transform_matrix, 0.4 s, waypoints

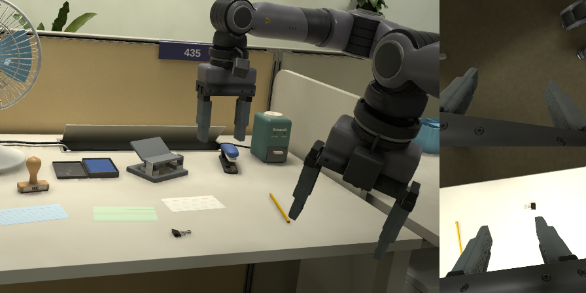R 408 -505 211, -1 2 -100, 100 5 -1, 62. L 415 -101 213, 6 -26 -96, -72 66 -23, 94. Camera 790 418 466, -37 -89 -27, -93 35 10
right matrix: -0.047 0.999 -0.010 0.408 0.999 0.047 0.015 -0.505 0.016 -0.009 -1.000 0.211; gripper: 0.062
left matrix: -0.690 -0.721 0.064 0.415 -0.709 0.656 -0.261 -0.101 0.146 -0.225 -0.963 0.213; gripper: 0.094

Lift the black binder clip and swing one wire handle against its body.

right matrix: 0.689 0.724 -0.004 0.444 0.724 -0.689 0.017 -0.542 0.010 -0.015 -1.000 0.158
left matrix: -0.334 -0.937 0.099 0.408 -0.878 0.271 -0.394 -0.131 0.342 -0.219 -0.914 0.200
